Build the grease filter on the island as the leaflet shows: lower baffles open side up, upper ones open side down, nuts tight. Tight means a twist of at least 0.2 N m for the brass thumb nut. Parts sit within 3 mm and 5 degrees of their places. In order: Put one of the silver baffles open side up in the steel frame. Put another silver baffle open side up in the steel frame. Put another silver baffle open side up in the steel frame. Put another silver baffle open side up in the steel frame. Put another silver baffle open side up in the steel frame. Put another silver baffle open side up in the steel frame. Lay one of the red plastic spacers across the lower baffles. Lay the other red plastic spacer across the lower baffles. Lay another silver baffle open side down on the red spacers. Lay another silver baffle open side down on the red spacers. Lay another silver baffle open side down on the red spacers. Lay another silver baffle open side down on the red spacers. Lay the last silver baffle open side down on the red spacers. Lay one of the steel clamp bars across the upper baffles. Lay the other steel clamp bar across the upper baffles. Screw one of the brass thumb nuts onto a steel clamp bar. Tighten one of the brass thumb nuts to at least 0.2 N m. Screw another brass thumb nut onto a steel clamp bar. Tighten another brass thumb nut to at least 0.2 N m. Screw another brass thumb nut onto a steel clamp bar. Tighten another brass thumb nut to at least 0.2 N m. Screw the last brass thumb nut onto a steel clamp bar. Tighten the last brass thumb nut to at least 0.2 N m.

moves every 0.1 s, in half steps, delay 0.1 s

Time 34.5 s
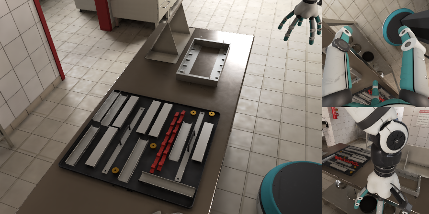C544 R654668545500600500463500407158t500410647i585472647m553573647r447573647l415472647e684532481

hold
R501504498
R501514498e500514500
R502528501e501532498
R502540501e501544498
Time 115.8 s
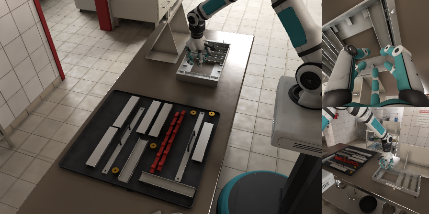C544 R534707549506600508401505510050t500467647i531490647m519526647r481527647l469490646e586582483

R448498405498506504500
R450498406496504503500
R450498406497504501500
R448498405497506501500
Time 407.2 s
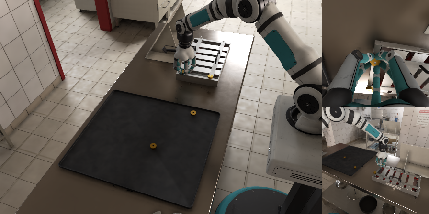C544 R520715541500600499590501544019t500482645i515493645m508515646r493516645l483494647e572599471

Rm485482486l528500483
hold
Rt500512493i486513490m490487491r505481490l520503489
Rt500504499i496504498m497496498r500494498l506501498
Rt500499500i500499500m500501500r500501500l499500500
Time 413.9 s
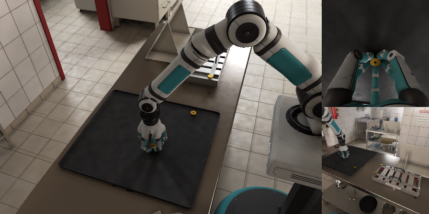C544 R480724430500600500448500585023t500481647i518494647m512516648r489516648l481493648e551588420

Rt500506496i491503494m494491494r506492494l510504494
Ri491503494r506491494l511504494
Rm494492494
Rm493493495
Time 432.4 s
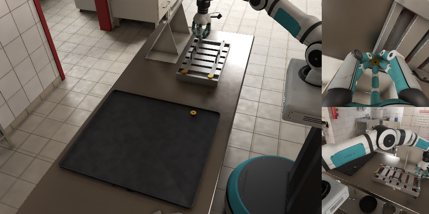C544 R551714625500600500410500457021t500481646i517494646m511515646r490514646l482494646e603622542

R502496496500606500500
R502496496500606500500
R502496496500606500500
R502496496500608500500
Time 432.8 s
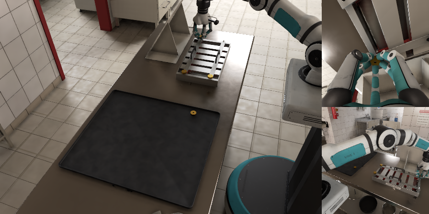C544 R551714626500600500406500533021t500481646i517494646m511515646r490514646l482494646e603622542

R502496496500608500500
R502496496500606500500
R502496496500606500500
R502496496500606500500
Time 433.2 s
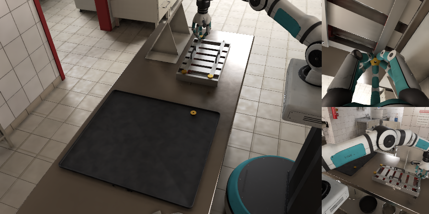C544 R551714626500600500458500591021t500481646i517495646m511515646r490514646l482494646e603622542

R502496496502606501500
R502496496502608501500
R500496496500608500500
R500496496499606502500
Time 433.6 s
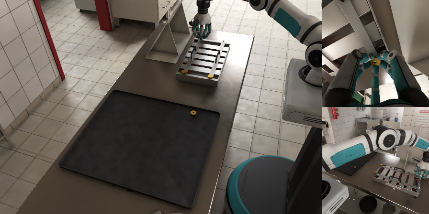C544 R552714626500600500536500593021t500481646i518495646m511515646r490514646l482494646e603622542

R500496496500606500500i486503492m489488491r507488493l515506492
R502496496500606500500
R500498496500606500500
R502498496502606501500
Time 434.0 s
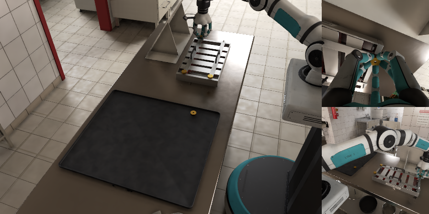C544 R552714626500600500591500540021t500482646i517494646m511515646r490514646l482494646e603622542

R502496496502608501500
R500496496500608500500
R499498497500606500500t500505498i492502496m494493496r504493497l508503496
R501498498500606500500t500501500i499500500m499499500r500499500l501500500
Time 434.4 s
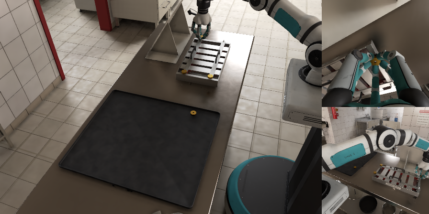C544 R552714626500600500593500463021t500481646i517494646m511515646r490515646l482494647e603622542

R502498496500574500500t500499500i501500500m500501500r500501500l499500500
R502498496500492500500
R501498498500424500500t500499499i500500499m500501499r499501499l499500499
R501498498500398500500i500499499m501501499
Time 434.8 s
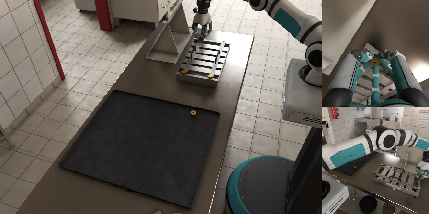C544 R552714625500600500587500450024t500480646i520495646m511517647r489516647l481494647e603622542

R501498498502394501500t500497500i502498500m502502500r498502500l497499500
R502498496502392501500i502498499r499502499l498499500
R502496496500392500500i501499500
R501496498500394500500i501500500m501501500r499502500l498499500
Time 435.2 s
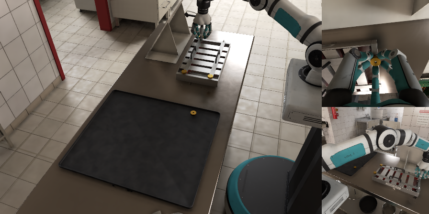C544 R552714625500600500593500537029t500477646i521493645m513518646r487518646l479493646e603622542

R501498498500394500500i501500501
R502498496500394500500r499501501l499500500
R502496496500394500500i501500501
R501496498500394500500
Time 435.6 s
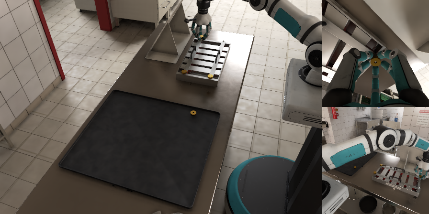C544 R551714625500600500540500592031t500477646i522493646m514519646r486519646l477493646e603622542

R501498498500394500500t500499500
R502498496500392500500
R502496496500392500500
R501496498500394500500
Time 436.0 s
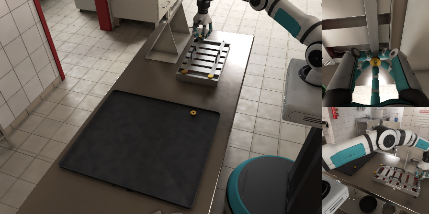C544 R551714625500600500462500592032t500476646i523493647m514519646r486519646l477493646e603622542

R501498498500394500500
R502498496500394500500
R502498496500394500500
R501498498502394501500
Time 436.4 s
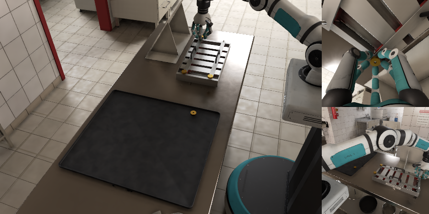C544 R552714625500600500407500538032t500476646i523493647m514519646r486519646l477493646e603622542

R501498498502394501500
R502496496501394498500
R502496496501394498500
R501498498500392500500
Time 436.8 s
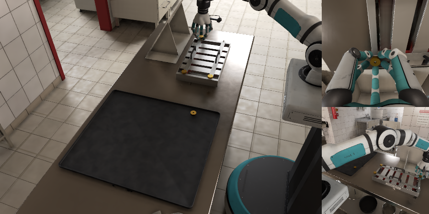C544 R552714625500600500408500461032t500476646i523493647m514519646r486519646l477493646e603622542

R501498498500392500500
R502498496500394500500
R502496496500394500500
R501496498500394500500t500501500i498501500m499499500r501499500l501500500
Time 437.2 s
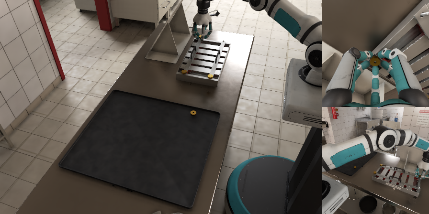C544 R552714625500600500464500407032t500476646i523493647m514519646r486519646l477493646e603622542

R501498498500394500500t500504500i495502500m498496500r503496500l505501500
R502498496500398500500
R502498496502434501500t500504500i495502500m497496500r503496500l505502500
R501496498502474501500t500504500i496501500m497496500r503496500l500501500
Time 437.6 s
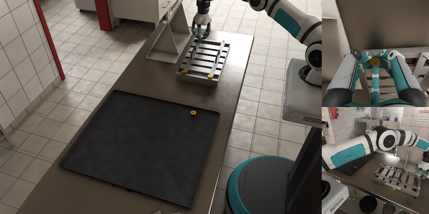C544 R552714625500600500530500405024t500479646i519495647m512516647r489516647l481493647e603622542

Rt500504500i499499499r500499500
Rt500503498i493501496m497496497r504495497l507503497
R501498498500506500500t500506496i487503493m494491493r507491493l513504493
R501498498500540500500
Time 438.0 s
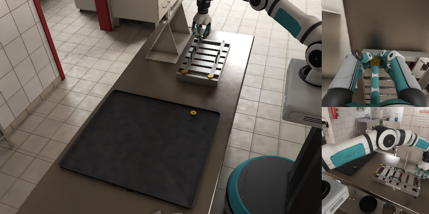C544 R552714625500600500531500405021t500481646i518495647m511515646r489515647l482494647e603622542

R501496498500580500500l511502494
R501496498500602500500t500507496m493492494r506491494l512501494
R501496498500608500500t500508495i486504492m491491493r507489493l514502493
R502496496502608501500t500509495i484504491m490490492r508488492l515502492
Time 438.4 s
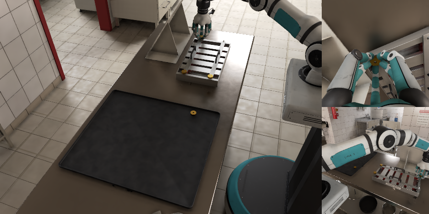C544 R551714625500600500474500404021t500481646i518495647m511514646r490515646l482495646e603623542

R502496496502606501500
R501496498500606500500
R501496498500606500500i485504492m491490493
R502496496500606500500
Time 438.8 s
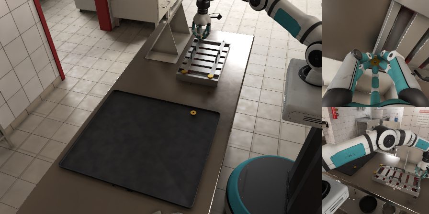C544 R551714625500600500413500451020t500481645i518495646m510514645r489514646l482495646e603622542

R502496496500608500500
R504496497500608500500
R504496497500606500500r509489493l516501492
R502496496500606500500
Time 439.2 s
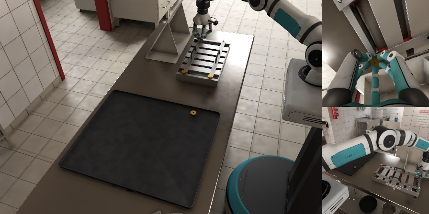C544 R551714626500600500407500537020t500481645i518496646m510514646r489514646l482494646e602623542

R502496496500606500500
R502496496502606501500
R502496496502608501500
R502496496500608500500
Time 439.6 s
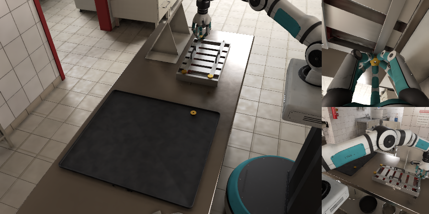C544 R551714626500600501462500592020t500481645i518496646m510514646r489514646l482494646e603622542

R502496496499606502500
R502496496499606502500i484503492r510489492
R502496496500606500500
R500496496500606500500
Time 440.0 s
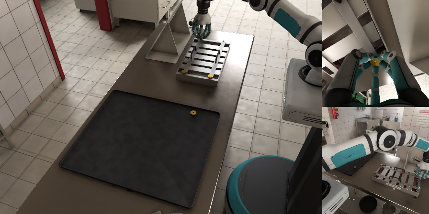C544 R552714626500600500539500592020t500481645i518496646m511514646r490514646l482494646e603623542

R500496496502608501500
R500496496502608501500
R500496496500606500500
R500496496500606500500
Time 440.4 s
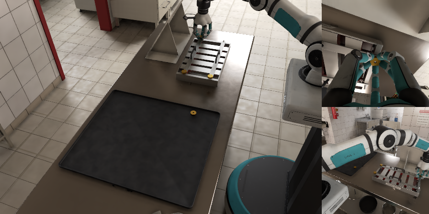C544 R552714626500600500593500537020t500481645i518496647m511514646r490514646l482494646e603622542

R500496496500606500500l516500492
R500496496500606500500t500508496i485503492m491490493r509490492l515501493
R499496497500608500500t500504498i492501497m496495497r504495497l507500497
R499496497500608500500t500500499i499500500m499500500r500500501l500501500
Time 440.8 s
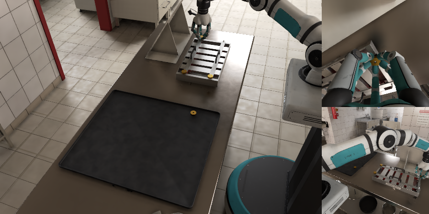C544 R552714626500600500591500459020t500481645i518495647m511514646r490515646l482494646e603623542

R499496497502560501500t500499500i501500500m500501500r500501500l499500500
R501498498502474501500r499500500
R502498496500414500500t500499500i501500499m500501499r499500499l500499499
R501498498500396500500t500498500i501499499m501501499r499501499l499499499
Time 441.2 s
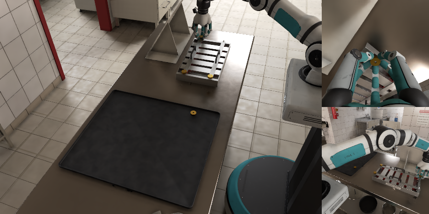C544 R552714625500600500593500462024t500480646i521496647m511516646r488516647l481494646e603622542

R501498498500394500500t500498500i501498499r500502499l498499500
R502498496500392500500
R502496496500392500500t500500499m501500500
R501496498500394500500t500501500i502499500m501501500r499502500l498499500
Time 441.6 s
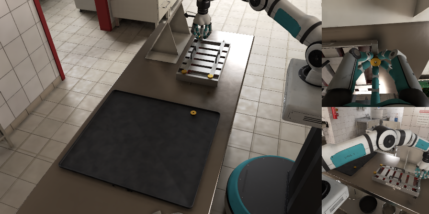C544 R551714625500600500595500531027t500478646i521494646m513517646r488517646l479493646e603622542

R501498498500394500500t500500501
R502498496500394500500t500499501
R502498496500394500500m501501501r499501501
R501496498500394500500t500499501m501501501
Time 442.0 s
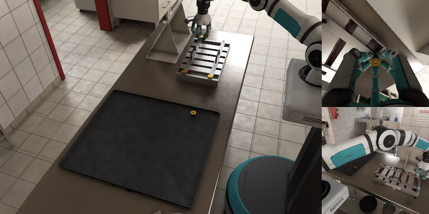C544 R551714625500600500536500593030t500477646i523493646m514518646r487519646l478492646e603622542

R501498498500394500500
R502498496500394500500t500499500i500499500m500501500
R502498496500392500500
R501496498500392500500
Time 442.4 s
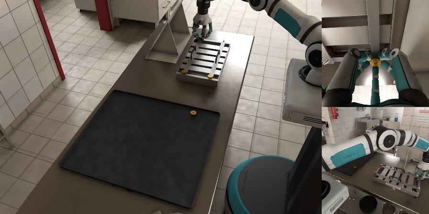C544 R551714625500600500458500591032t500476646i523493646m514519646r486520647l478492646e603622542

R501496498500394500500
R502498496500394500500
R502498496500394500500
R501498498500394500500
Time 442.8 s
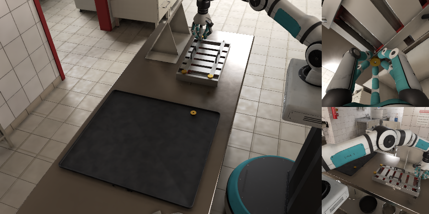C544 R551714625500600500406500534032t500476646i523492646m514519646r486520647l478492646e603623542

R501496498500394500500
R502496496500394500500
R502498496502394501500
R501498498502394501500
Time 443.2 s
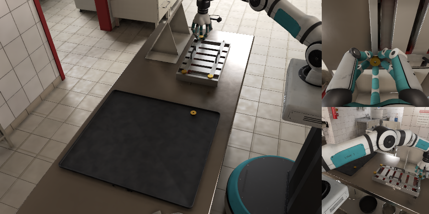C544 R551714625500600500410500457032t500476646i523492646m514519646r486520647l478492646e603622542

R501496498500394500500
R502498496500392500500
R502498496500392500500
R501496498500394500500t500502500i499501500m499499500r501498500l501501500
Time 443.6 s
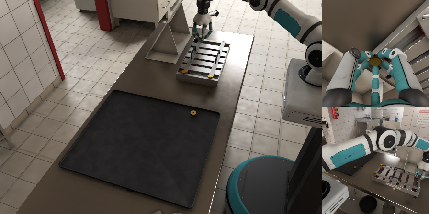C544 R552714625500600500468500405032t500476646i523492646m514519646r486520647l478492646e603623542

R501496498502394501500t500504500i496501500m498497500r503496500l504501500
R502498496502404501500t500504500r503496500
R502498496500442500500t500504500i496501500m497496500r503496500l504501500
R501498498500480500500t500504500i496501500m497496500r502496500l504502500
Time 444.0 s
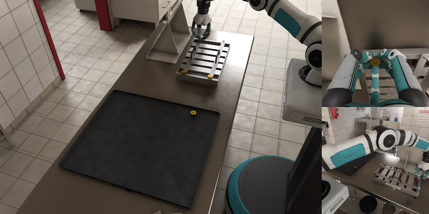C544 R552714625500600500529500404025t500480646i520493646m512517646r488516647l480493646e603622542

Rt500501500i499500500m499498500r501499499l502501500
Rt500504498i494502497m497496497r505494496l505502497
R502498496500510500500t500508495i488504493m494491493r508489492l511503493
R502498496500548500500t500510494i485505491m492488491r510486490l514504491
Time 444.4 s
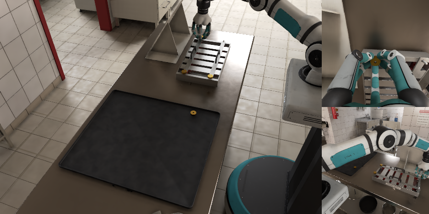C544 R551714625500600500530500404021t500481646i519494646m511515646r489515646l482494646e603623542

R502496496500588500500m492489493r510487492l513504493
R502496496500604500500m492491493r509488492
R501496498500606500500l513503493
R502496496500606500500
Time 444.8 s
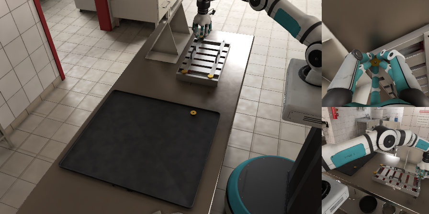C544 R551714625500600500470500405020t500482646i518494646m511514645r490514646l482495646e603622542

R502496496500606500500
R502496496500608500500
R502496496500608500500
R502496496500606500500m492491494l513502493
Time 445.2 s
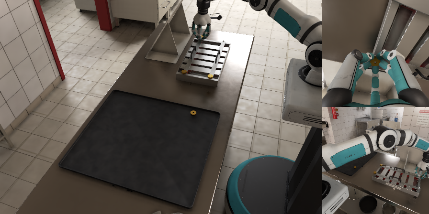C544 R551714626500600500407500464020t500482646i518494646m511514645r489514646l482495645e603622542

R502496496500606500500
R502496496500606500500
R502496496500606500500
R502496496500608500500
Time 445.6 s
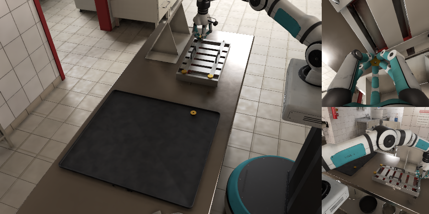C544 R551714626500600500409500541020t500482646i518494646m511514645r489515646l482495645e603622542

R502496496500608500500l514501493
R502496496500606500500
R502496496500606500500
R502496496500606500500
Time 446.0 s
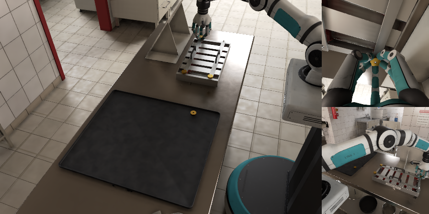C544 R552714626500600500466500594020t500482646i518494646m511514645r489515646l483494645e603623542

R502496496500606500500
R502496496502606501500
R502496496502608501500
R500496496500608500500
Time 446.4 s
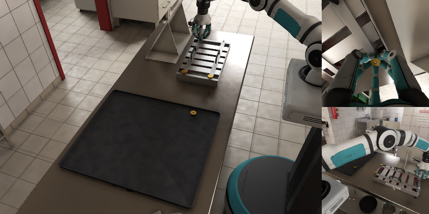C544 R552714626500600500543499590020t500482646i518494646m511515645r489514646l483494645e603622542

R500496496499606502500
R502496496502606501500
R502496496502606501500
R500496496500606500500
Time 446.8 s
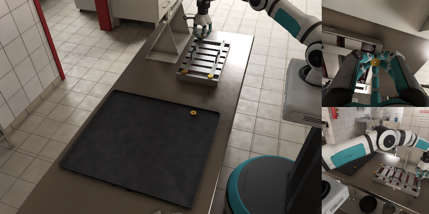C544 R552714626500600500594500533020t500482646i518494646m511514645r489514646l483494645e603622542

R501496498500608500500
R501496498500608500500t500508496i488504493m492493495r508490493l511501494
R502496496502606501500t500503499i495502498m497497498r504496498l505500498
R502496496502604501500t500499500i501500500m501500500r500501500l500499500
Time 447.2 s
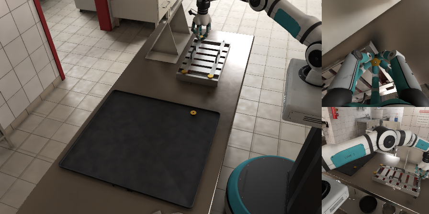C544 R552714625500600500590500456021t500481646i519494646m511515645r489515646l483494646e603622542

R501496498500544500500m501500500l499500500
R501498498500458500500m500501500r499501500
R501498498500408500500t500499499i500500499l499500499
R502498496500394500500t500498500i502499500m501502500r499501500l498499500
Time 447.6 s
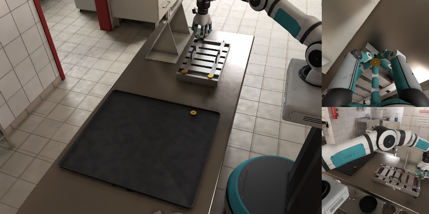C544 R551714626500600500594500466025t500479646i520494646m512516646r488516647l481494646e603623542

R502498496500392500500i502499500m502501499r500501499
R501496498500394500500t500499500
R501496498500394500500t500499500m501501500r499502500
R502498496500394500500l499500500
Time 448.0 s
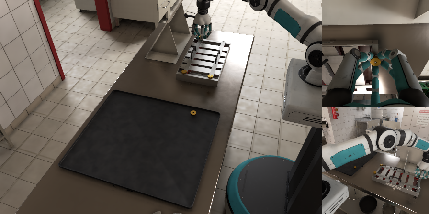C544 R551714626500600500590500543028t500478646i522493646m513517645r488517646l480493646e603623542

R502498496500394500500
R501498498500394500500t500499501i501500501m500501501l498500501
R501498498500392500500r499501500
R502498496500392500500
